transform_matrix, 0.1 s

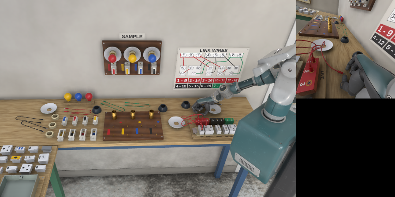R 522 -250 848, -10 38 -92, 93 37 4, 7, tips 18 31 106, 18 63 108, 7 43 74, -10 40 66, -22 39 60. Base. Camera -174 769 1916, 59 -51 -63, -63 -77 3
matrix: -0.356 0.928 -0.105 0.522 0.850 0.369 0.376 -0.250 0.388 0.045 -0.921 0.848; gripper: 0.007; thumb: 0.018 0.031 0.106; index: 0.018 0.063 0.108; middle: 0.007 0.043 0.074; ring: -0.010 0.040 0.066; little: -0.022 0.039 0.060
base: 0.000 0.000 0.000

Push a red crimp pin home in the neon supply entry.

matrix: -0.356 0.929 -0.105 0.520 0.850 0.369 0.376 -0.252 0.388 0.044 -0.921 0.849; index: 0.018 0.063 0.107; middle: 0.006 0.043 0.074; little: -0.021 0.039 0.060
